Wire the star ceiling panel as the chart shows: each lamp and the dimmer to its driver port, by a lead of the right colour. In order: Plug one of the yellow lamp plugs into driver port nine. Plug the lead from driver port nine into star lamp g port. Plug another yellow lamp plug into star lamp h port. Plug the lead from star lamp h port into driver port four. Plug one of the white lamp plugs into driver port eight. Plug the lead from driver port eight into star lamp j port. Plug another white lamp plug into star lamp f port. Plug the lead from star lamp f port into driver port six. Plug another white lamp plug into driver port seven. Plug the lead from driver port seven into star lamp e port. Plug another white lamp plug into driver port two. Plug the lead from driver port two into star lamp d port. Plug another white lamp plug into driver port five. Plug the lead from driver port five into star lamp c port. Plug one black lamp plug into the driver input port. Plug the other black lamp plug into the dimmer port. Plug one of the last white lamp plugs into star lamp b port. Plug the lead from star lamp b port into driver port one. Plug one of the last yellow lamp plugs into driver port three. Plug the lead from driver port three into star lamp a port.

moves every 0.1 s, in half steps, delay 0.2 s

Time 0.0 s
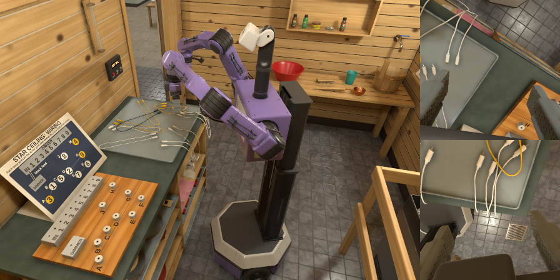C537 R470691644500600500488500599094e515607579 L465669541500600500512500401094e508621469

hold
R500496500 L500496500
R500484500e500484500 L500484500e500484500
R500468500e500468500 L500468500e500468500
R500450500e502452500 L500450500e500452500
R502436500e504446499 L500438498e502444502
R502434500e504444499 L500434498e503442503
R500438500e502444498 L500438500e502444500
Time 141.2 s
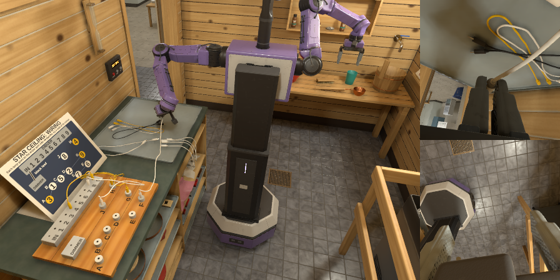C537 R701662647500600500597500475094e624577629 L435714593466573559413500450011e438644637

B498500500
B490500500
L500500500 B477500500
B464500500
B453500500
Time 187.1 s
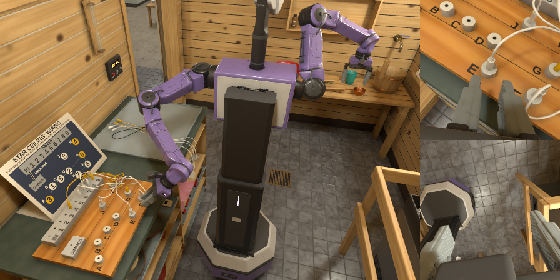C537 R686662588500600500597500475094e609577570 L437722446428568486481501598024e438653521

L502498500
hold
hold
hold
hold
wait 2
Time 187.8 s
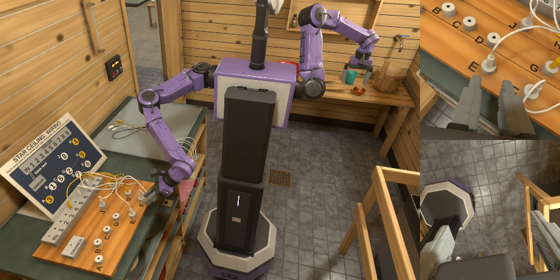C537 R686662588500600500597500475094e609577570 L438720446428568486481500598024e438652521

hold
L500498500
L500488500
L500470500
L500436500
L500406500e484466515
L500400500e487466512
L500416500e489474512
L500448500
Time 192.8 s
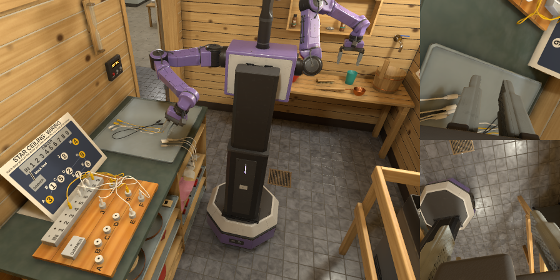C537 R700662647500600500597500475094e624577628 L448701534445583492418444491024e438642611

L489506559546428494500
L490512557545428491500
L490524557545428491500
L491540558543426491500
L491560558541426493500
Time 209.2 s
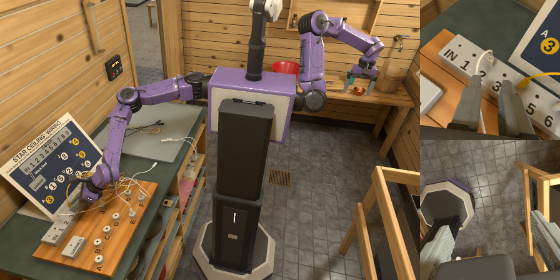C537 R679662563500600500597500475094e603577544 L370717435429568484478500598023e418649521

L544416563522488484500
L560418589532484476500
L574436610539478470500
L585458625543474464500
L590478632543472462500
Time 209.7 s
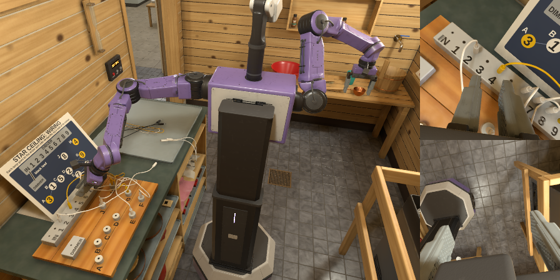C537 R679662563500600500597500475094e603577544 L378703446437577489470490595023e416644532

L593490635544470460500
L593498637542468458500
L595502638540468456500
L595506638539468455500e521498589
L594522633537466455500e524494585
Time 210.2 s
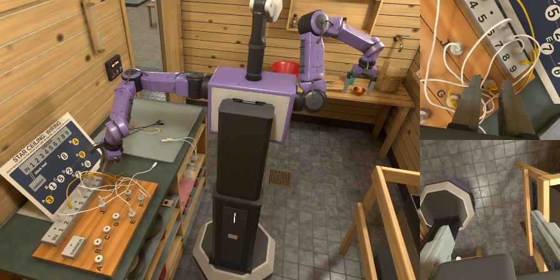C537 R679662563500600500597500475094e603577544 L398699475463593504444474579023e417642557

L589540628535468454500
L583566618530470457500
L578584611525472459500
L578590611522472458500
L578588613520472457500
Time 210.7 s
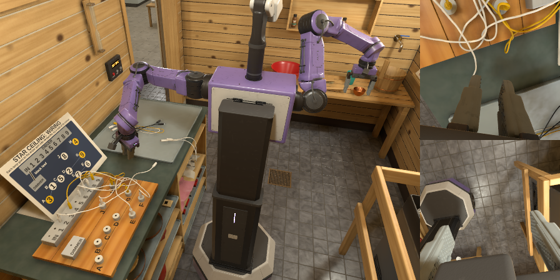C537 R679662563500600500597500475094e603577544 L416708501488597520421479558023e423641573

L576588609518474457500
L570592599517476461500
L551584575513482470500
L532570548506488481500
L515544524
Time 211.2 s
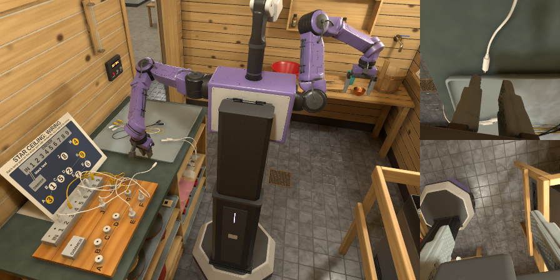C537 R679662563500600500597500475094e603577544 L429725520509595531409495542023e427642581

L508522510501498496500
hold
hold
L500500500
hold
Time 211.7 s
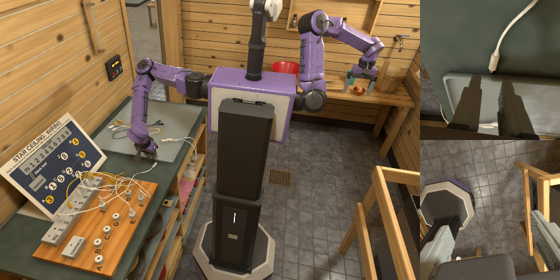C537 R679662563500600500597500475094e603577544 L432733525514593533408500538023e428642581

L500508502507500497500
L501524504518500492500
L501534506529500488500
L498536508536502485500
L498532508536502485500
L500528508534502485500
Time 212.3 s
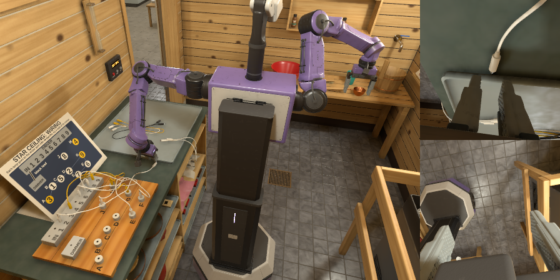C537 R679662563500600500597500475094e603577544 L433736526518588543408500538023e424643575

L502528509529502488500
L501532506523500491500
L501532504516500493500
L500530502
L500522500
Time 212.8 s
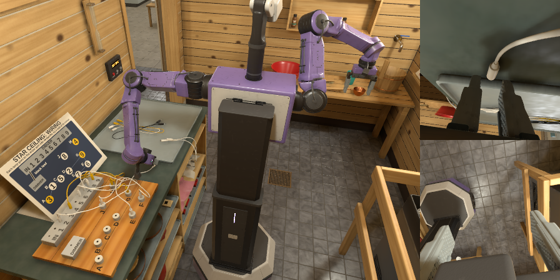C537 R679662563500600500597500475094e603577544 L433744527527574561408500540023e417646555

L500514500
hold
hold
L500500500500500500477
hold
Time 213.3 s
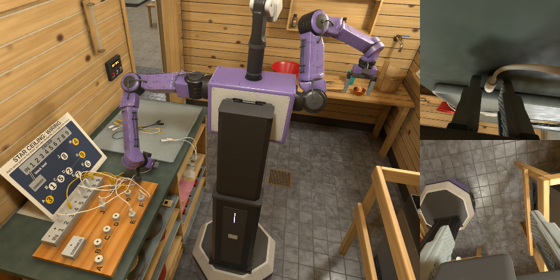C537 R679662563500600500597500475094e603577544 L433747528527573563408500540023e416646552

hold
hold
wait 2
L500480500
L499456496498500502500
L495422478489500506500
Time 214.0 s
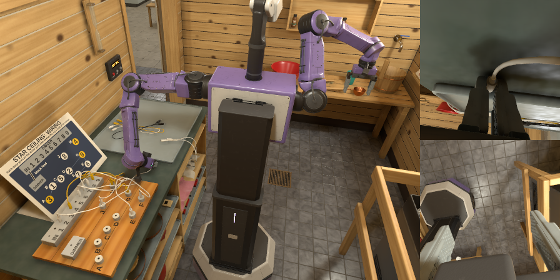C537 R679662563500600500597500475094e603577544 L432746528527573563408500540011e416646552

L491398457477502513500
L482388431463502520500
L477386409451502528500
L472388394444502531500
L472388387439504534500
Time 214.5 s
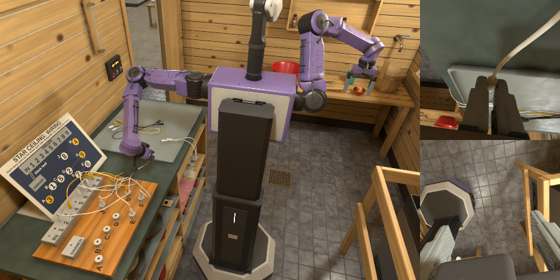C537 R679662563500600500597500475094e603577544 L431729520521584550409499540011e419644564

L470388385437504533500
L470390383435504533500
L469412379433504534500
L468440376431504534500
L468474376431504534500
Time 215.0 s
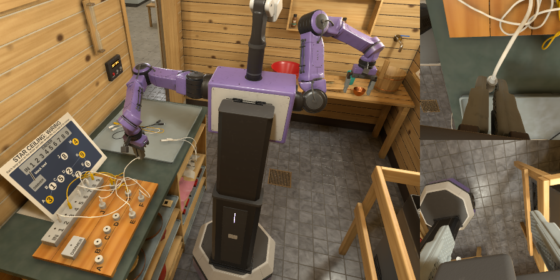C537 R679662563500600500597500475094e603577544 L425707497501600510410496544011e424645574

L469500379431502534500
L472522387436502531500
L475536398439500527500
L479548409445500525500
L483556420452500522500
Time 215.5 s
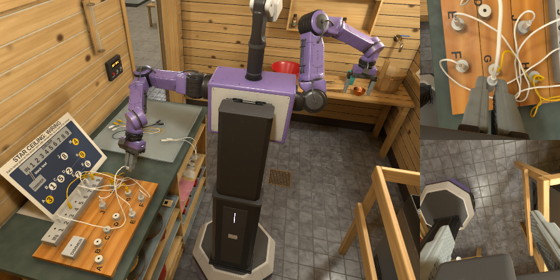C537 R679662563500600500597500475094e603577544 L418704472478591466412497548011e425648575

L486564431459500520500
L489566440464498515500
L493560457473498510500
L498550473482498506500
L501532488491498504500
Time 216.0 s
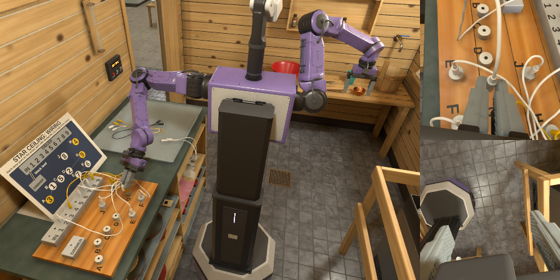C537 R679662563500600500597500475094e603577544 L415716457466573441413499550011e422649569

L501516494
hold
hold
hold
L488510479
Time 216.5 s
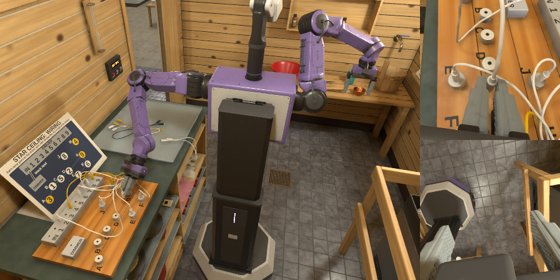C537 R679662563500600500597500475094e603577544 L415722455465568436413500549011e420649565

L478518460
L471524446
L471526446
L475526454
L480524461
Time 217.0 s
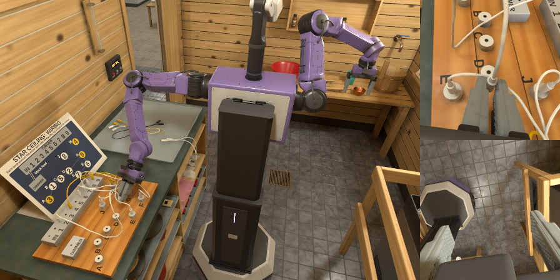C537 R679662563500600500597500475094e603577544 L411724449465568436413500549011e418647558

L484522472
L488520479
L492518488
L495516493
L498514498
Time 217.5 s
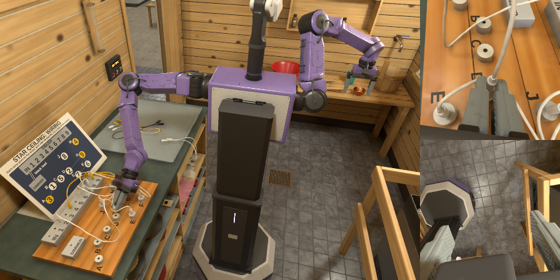C537 R679662563500600500597500475094e603577544 L407730442465568436413500549011e415643544

L500514500
L500516500
L500516498
L500516498
L500520498
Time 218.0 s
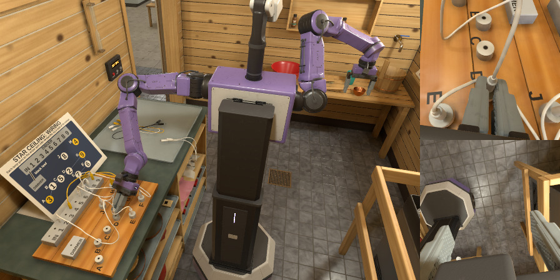C537 R679662563500600500597500475094e603577544 L407732441464568436413500549011e415643542

L498524498502500498500
L498530498505500497500
L498528498
hold
hold
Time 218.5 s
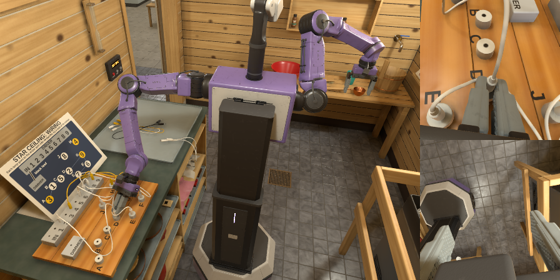C537 R680662563500600500597500475094e603577544 L407735441464568436413499549011e415643539

hold
L500512500503500497500
L500504500
L500500500500500498500
L502496500
hold
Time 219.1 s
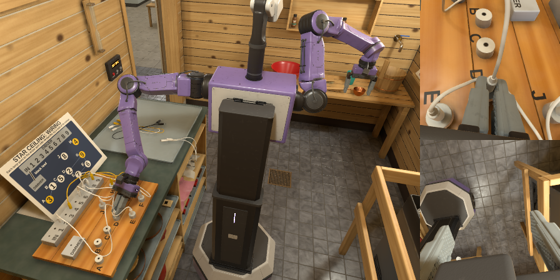C537 R679662563500600500597500475094e603577544 L407735441464568436413500549011e415643539

L502496500
hold
hold
L502498500
L502502500500500500510
L502502500500500500506
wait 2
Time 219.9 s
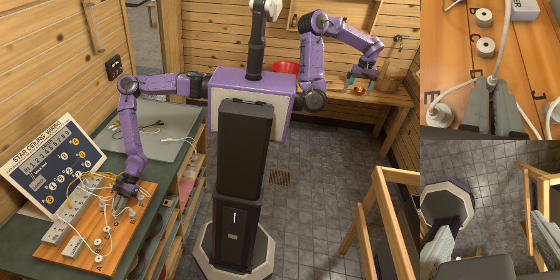C537 R679662563500600500597500475094e603577544 L407735441464568436413500549021e415643539

L500500502
L505488513
L514470528
L527450547
L534436561500500502506
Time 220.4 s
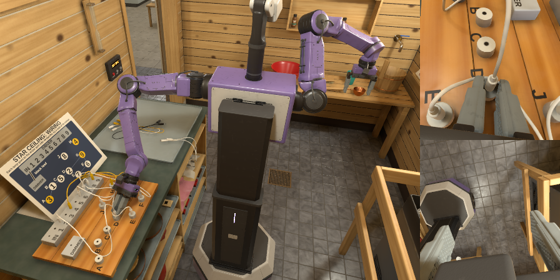C537 R679662563500600500597500475094e603577544 L407734442464568436413500549017e415643540

L536434561
L531442554
L521462535
L511480517
hold
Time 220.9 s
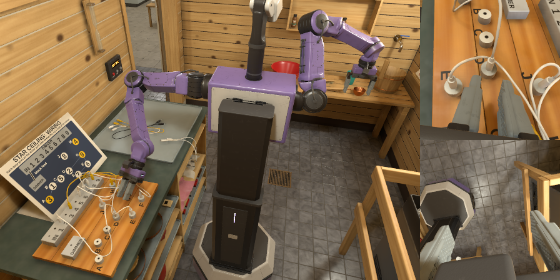C537 R679662563500600500597500475094e603577544 L414722454464568436413500549023e420649564

hold
hold
hold
hold
hold
